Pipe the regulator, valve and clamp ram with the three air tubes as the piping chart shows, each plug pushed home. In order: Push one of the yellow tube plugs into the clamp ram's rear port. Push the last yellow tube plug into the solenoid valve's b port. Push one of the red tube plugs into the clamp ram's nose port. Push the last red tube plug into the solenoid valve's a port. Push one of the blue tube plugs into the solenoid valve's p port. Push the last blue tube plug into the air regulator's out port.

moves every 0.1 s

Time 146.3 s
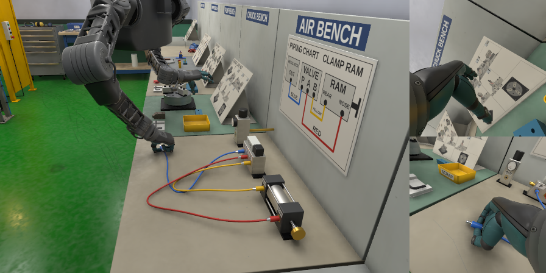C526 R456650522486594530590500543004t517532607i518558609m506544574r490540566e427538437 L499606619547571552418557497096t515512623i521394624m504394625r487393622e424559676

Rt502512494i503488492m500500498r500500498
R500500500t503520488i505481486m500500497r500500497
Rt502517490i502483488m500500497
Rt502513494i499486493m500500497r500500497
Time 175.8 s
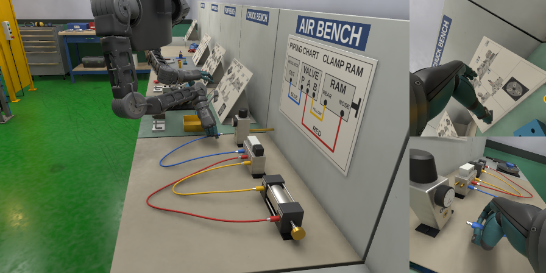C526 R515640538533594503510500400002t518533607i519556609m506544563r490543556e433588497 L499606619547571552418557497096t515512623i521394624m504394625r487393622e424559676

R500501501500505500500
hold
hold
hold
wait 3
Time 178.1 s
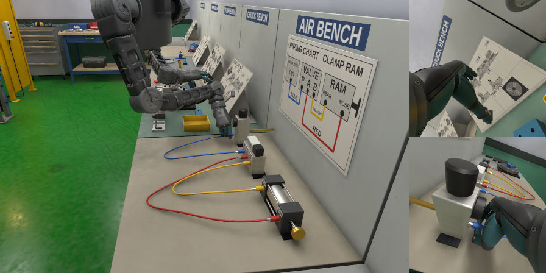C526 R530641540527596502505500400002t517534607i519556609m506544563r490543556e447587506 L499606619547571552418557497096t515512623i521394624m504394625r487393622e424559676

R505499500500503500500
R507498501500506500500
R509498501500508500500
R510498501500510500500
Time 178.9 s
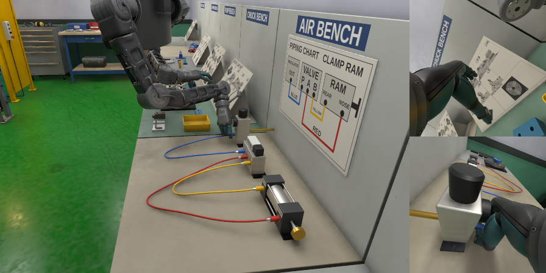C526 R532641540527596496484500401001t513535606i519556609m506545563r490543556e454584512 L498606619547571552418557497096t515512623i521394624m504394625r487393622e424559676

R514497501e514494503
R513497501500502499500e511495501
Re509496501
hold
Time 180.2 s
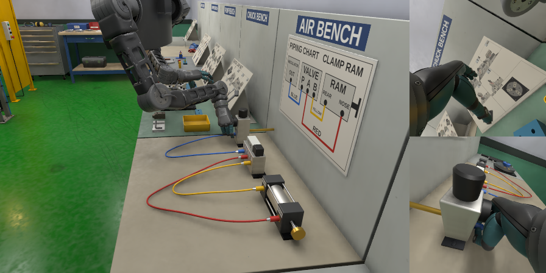C526 R533640540528596500500500400002t516534607i519556609m506545563r490543556e455583504 L499606619547571552418557497096t515512623i521394624m504394625r487393622e424559676

hold
hold
R499500500500500500500
Rt503520485
hold
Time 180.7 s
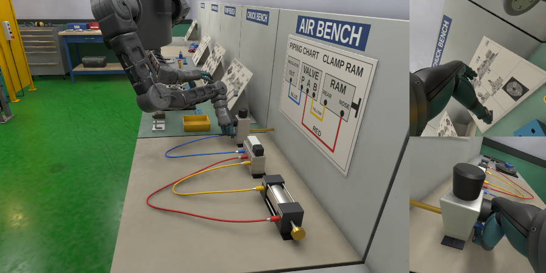C526 R533640540528596500501500400002t516534606i518556609m506545563r490543556e455583503 L499606619547571552418557497096t515512623i521394624m504394625r487393622e424559676

hold
R500500500
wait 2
Rt502520486
Rt502520487i505475481
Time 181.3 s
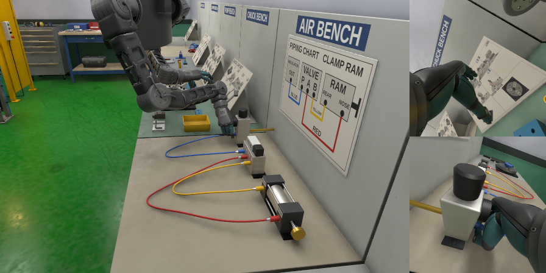C526 R533640540528596500501500400001t516534606i518556609m506545563r490543556e455583503 L499606619547571552418557497096t515512623i521394624m504394625r487393622e424559676

R499500499t501510494i503487492
R497501499t501500500i500499500
Rt501498500i500502500
Rt500495501i500503500
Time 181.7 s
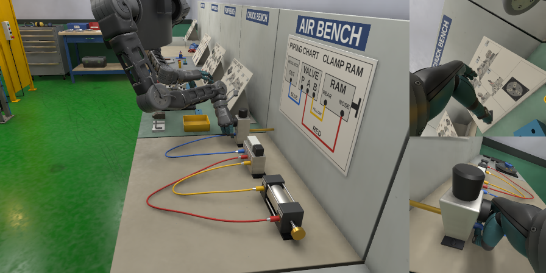C526 R533640540528596500501500400005t516532607i518559610m506545563r490543556e455583503 L499606619547571552418557497096t515512623i521394624m504394625r487393622e424559676

Rt499489499i499512498m500499503r500499503
Rt497477503i497526498m500498507r500497506
Rt498479509i497525506m500498507r500497506
Rt499488507i498515507m500499507r500498506
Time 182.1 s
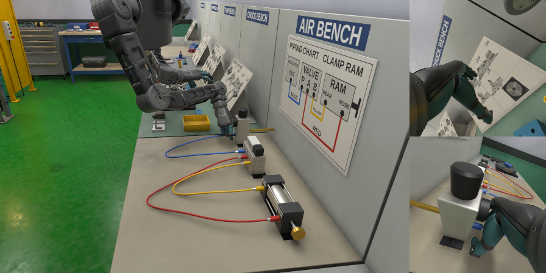C526 R532641540528596500501500400038t514510613i515584613m506543569r490540561e454583503 L499606619547571552418557497096t515512623i521394624m504394625r487393622e424559676

Rm500500505r500500505
Rt500500501i500499502
Rt501500501r500500502
Rm500500501
R501500500t501500500
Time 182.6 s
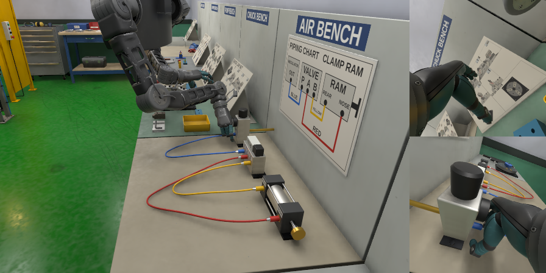C526 R532641540528596500501500400040t515510616i515585616m506543574r490540566e454583503 L499606619547571552418557497096t515512623i521394624m504394625r487393622e424559676

R502500500
R500498500
R497496500500500499500
R491490499500500497500
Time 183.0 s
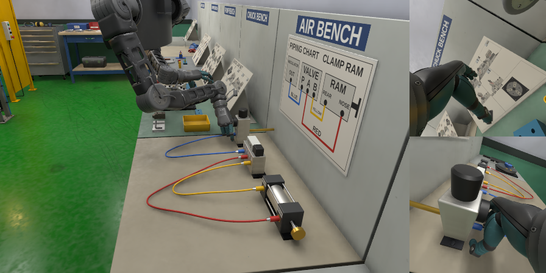C526 R532640540529596500501500400039t515509615i515585616m506543574r490540566e454584503 L499606619547571552418557497096t515512623i521394624m504394625r487393622e424559676

R485482498500500495500
R477473497500498493500
R471466498500496492500
R465463499500494492500e466505480
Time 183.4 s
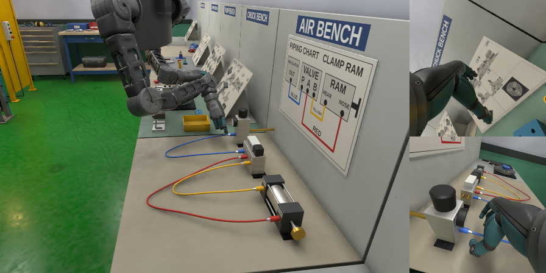C526 R523629539537593502504500400039t515509615i515585616m506543574r490540566e446585495 L499606619547571552418557497096t515512623i521394624m504394625r487393622e424559676

R464460499500491492500e456507487
R465463500500491493500e453506493
R470467499500492494500e457503496
R478475500500494495500e464502500
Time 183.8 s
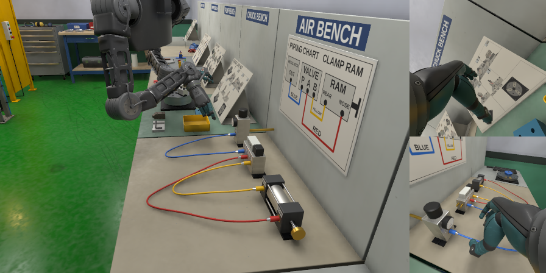C526 R509613539546588508517501401039t515509615i515585616m506543574r490540566e428587491 L499606619547571552418557497096t515512623i521394624m504394625r487393622e424559676

R485482500500496497500e472501503
R491490500500497498500e482501503
hold
hold
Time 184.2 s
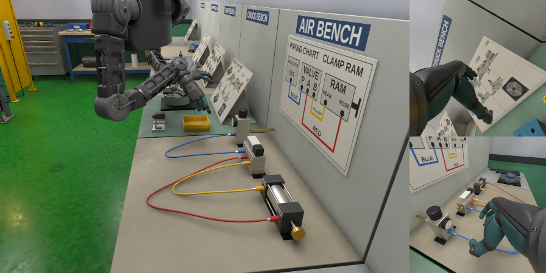C526 R505608539548587511521500402039t515509615i515585616m506543574r490540566e420587491 L499606619547571552418557497096t515512623i521394624m504394625r487393622e424559676

hold
hold
hold
hold
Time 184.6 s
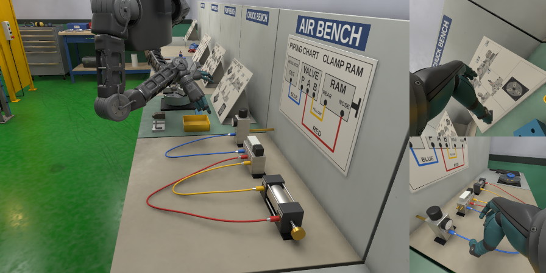C526 R505608539548587511521500402039t515509615i515585616m506543574r490540566e420587491 L499606619547571552418557497096t515512623i521394624m504394625r487393622e424559676

hold
hold
hold
hold
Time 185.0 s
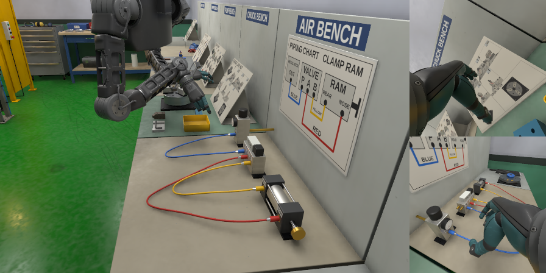C526 R505608539548587511521500402039t515509615i515585616m506543574r490540566e420587491 L499606619547571552418557497096t515512623i521394624m504394625r487393622e424559676

done
